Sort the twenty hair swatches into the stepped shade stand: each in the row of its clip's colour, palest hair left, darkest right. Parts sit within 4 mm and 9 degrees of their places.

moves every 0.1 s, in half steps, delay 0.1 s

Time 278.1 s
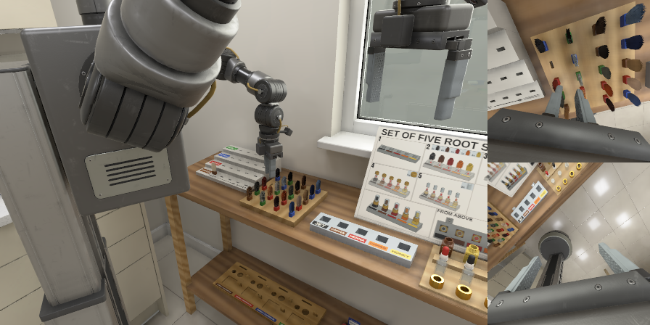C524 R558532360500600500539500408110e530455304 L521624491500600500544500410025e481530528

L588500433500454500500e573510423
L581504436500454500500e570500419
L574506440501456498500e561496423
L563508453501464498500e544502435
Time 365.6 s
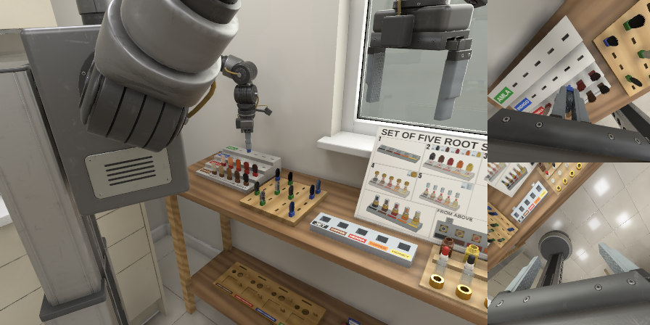C524 R558532360500600500539500408110e530455304 L494614541500600500487500401011e442516550

L434494581500552500500
L439500573502552501500
L450504560502552501500
L461508546500550500500
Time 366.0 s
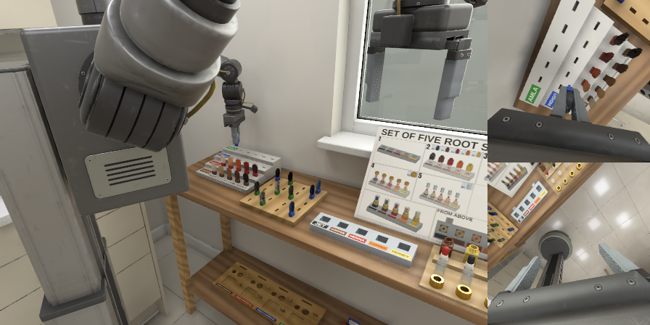C524 R558532360500600500539500408110e530455304 L483613555500600500457500410011e431515552

L476508530500540500500
L485508519500528500500e483512504
L493506507e492510502
hold
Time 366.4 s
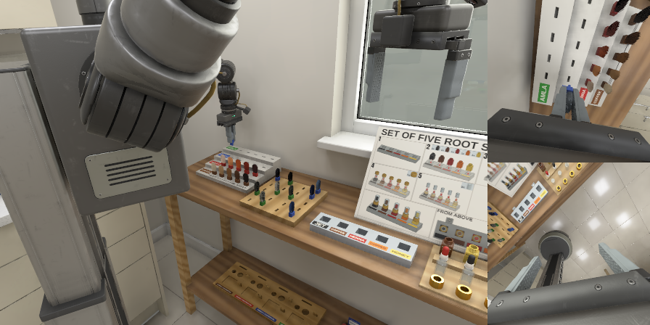C524 R558532360500600500539500408110e530455304 L479615561500600500436500423011e426516553

hold
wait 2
L500500500500502500500
hold
hold
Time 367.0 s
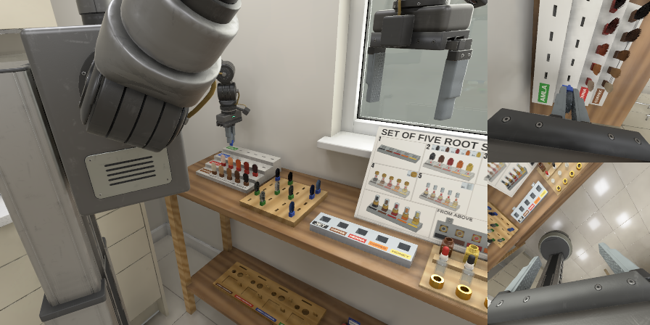C524 R558532360500600500539500408110e530455304 L479615561500600500436500423011e426517553

hold
L501530498
L501558498
L500570500
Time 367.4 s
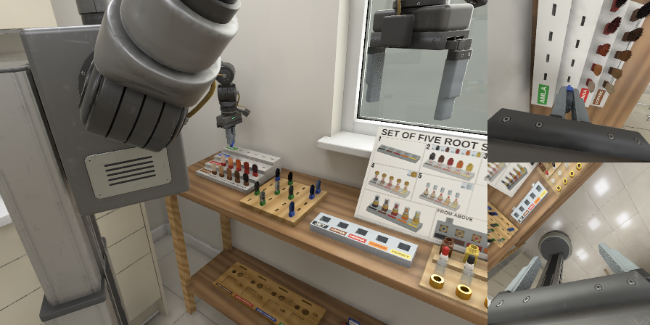C524 R558532360500600500539500408110e530455304 L479619561500600500436500423011e426517553

L502560501
L500546500
L498532499
L499522497
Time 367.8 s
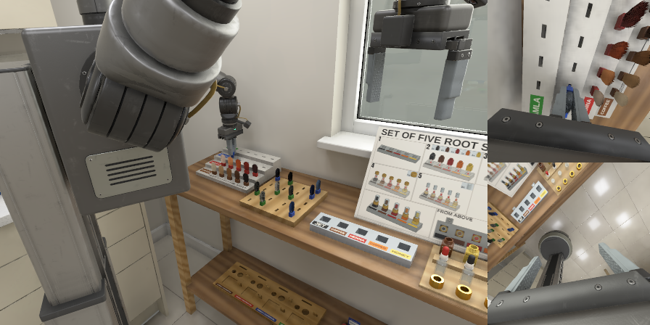C524 R558532360500600500539500408110e530455304 L479630561500600500436500423011e430523552

L500518500
hold
L500504500
hold
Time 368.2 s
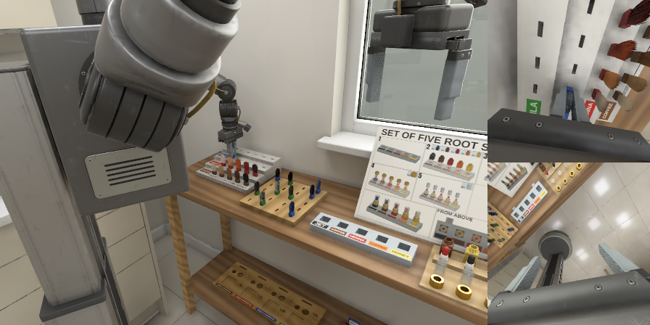C524 R558532360500600500539500408110e530455304 L479633561500600500436500424011e431525552

hold
L500500500500500500514
hold
hold
hold
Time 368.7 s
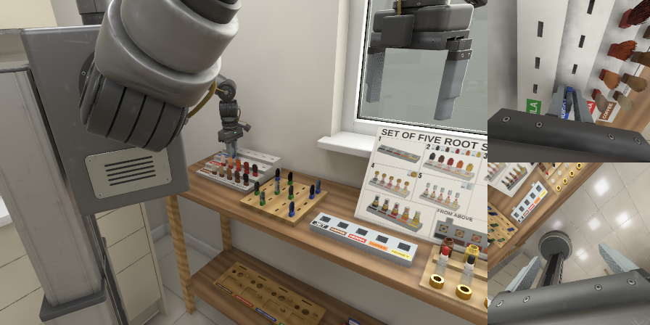C524 R558532360500600500539500408110e530455304 L479633561500600500436500424025e431525552

hold
L498500499
L498488499
L500466500
L508440495500494500500
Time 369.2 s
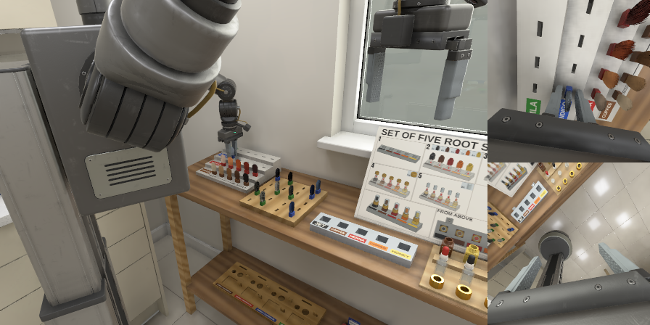C524 R558532360500600500539500408110e530455304 L479632561500600500436500424025e431525552

L516422486498486499500
L535428468498474499500
L556452446498462496500e528478497
L576480430498456496500
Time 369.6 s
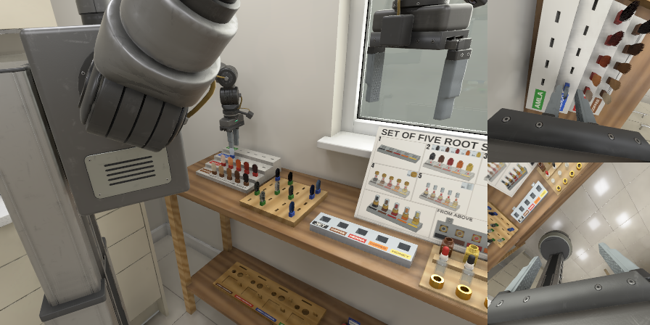C524 R558532360500600500539500408110e530455304 L483618557501600499445500416025e428519553

L583498422498454496500
L584506423498454496500
L583508422499454494500
L583508422499454494500
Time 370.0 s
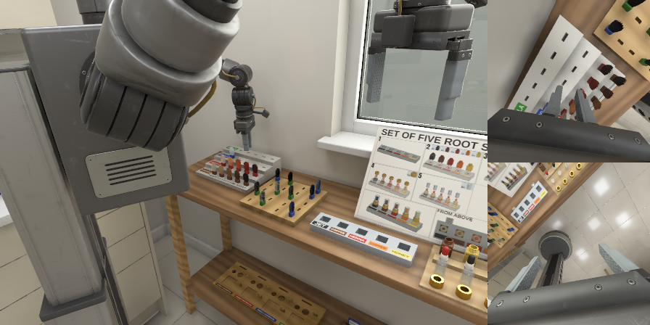C524 R558532360500600500539500408110e530455304 L501618540505600499478500402025e444520549

L582508424499454494500
L582508424499454494500e580514468
L584508423500452493500e584512461
L582508424502454494500
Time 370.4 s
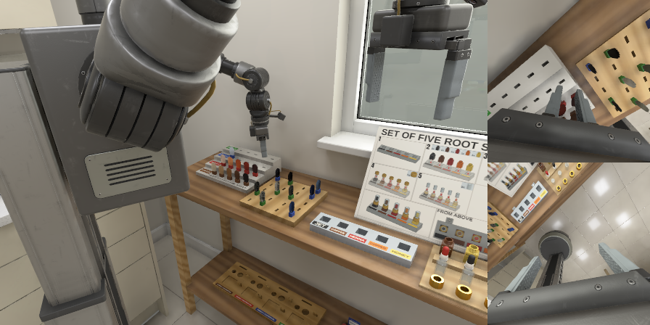C524 R558532360500600500539500408110e530455304 L515619527508600500505500400025e456523545

L582508424502454494500
L581508426500454496500
L582506424500454496500
L580506427503454495500
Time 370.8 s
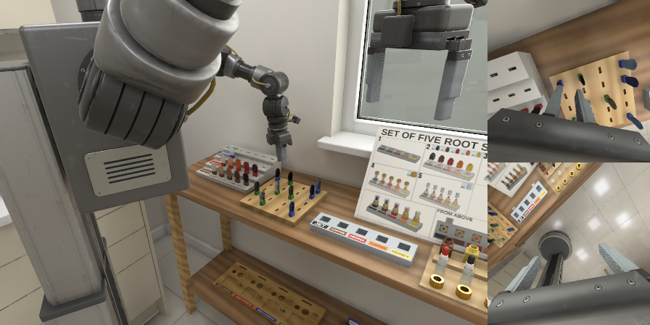C524 R558532360500600500539500408110e530454304 L531621512510599504537500407025e473526535

L581508426503454495500
L577510428503454495500
L575512431503454495500
L564516441505460496500
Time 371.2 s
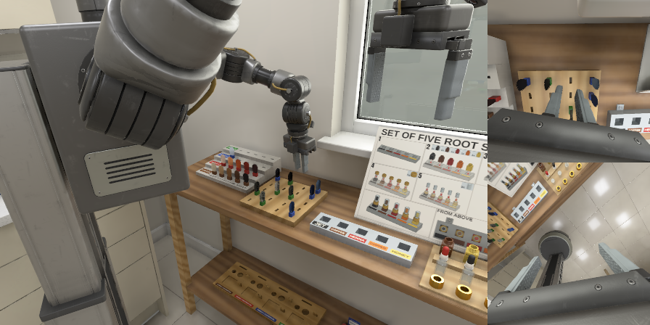C524 R558532360500600500539500408110e530454304 L547623497511599509564500423025e488531520

L552516452504470498500
L535514468503482499500
L522512481501492498500
L511510490
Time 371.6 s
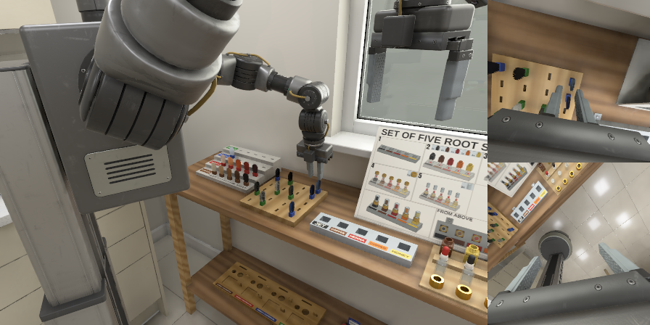C524 R558532360500600500539500408110e530454304 L556626488510599513577501436025e499534505

hold
hold
L500500500
hold
hold
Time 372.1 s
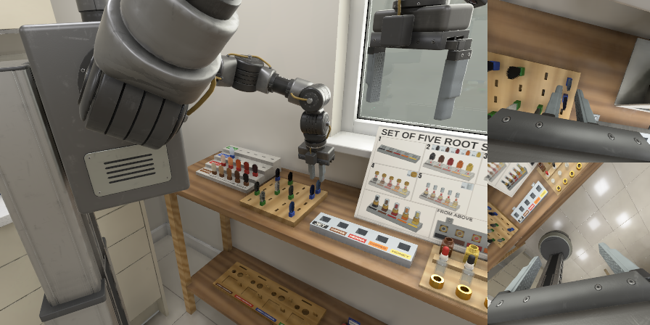C524 R558532360500600500539500408110e530454304 L557627488511598513577500437025e500535502

hold
L502530504
L506556509
L506566509
L506550509
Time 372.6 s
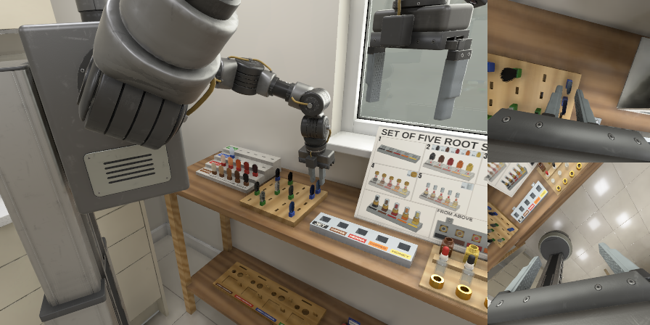C524 R558532360500600500539500408110e530454304 L558632488511599513577500436025e500539500

L502534504
L502518501
hold
hold
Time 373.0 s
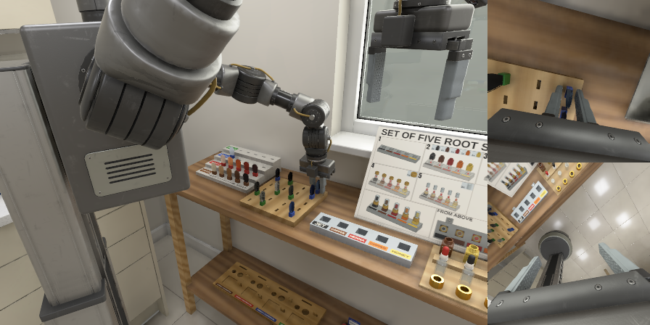C524 R558532360500600500539500408110e530454304 L559640489511599513577500436025e500544497

hold
L501500503500500500475
hold
hold
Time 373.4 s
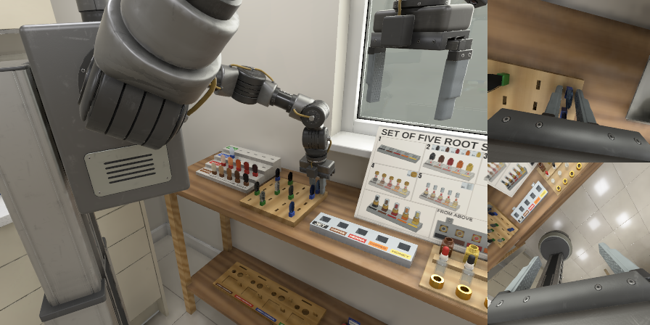C524 R558532360500600500539500408110e530454304 L559640489511599513577500436025e500544497

hold
hold
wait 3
L500478500
L500452500500502500500
